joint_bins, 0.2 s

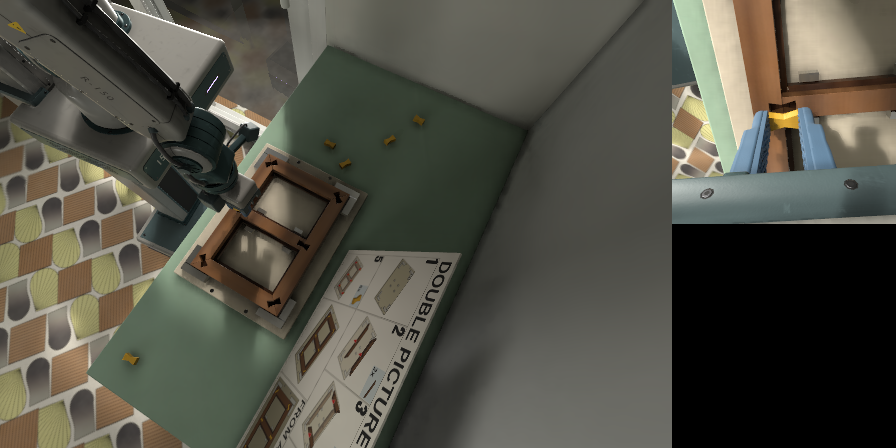R joints 39 25 24 141 -35 19 -68, 362 -98 906, 0 -1 -100, 99 -10 0, 23. Torso joints 570. Base. Camera 639 -255 1522, -14 30 -94, 92 40 -1

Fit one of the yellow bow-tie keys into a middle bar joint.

124 132 123 129 125 123 132 0 128 128 128 128
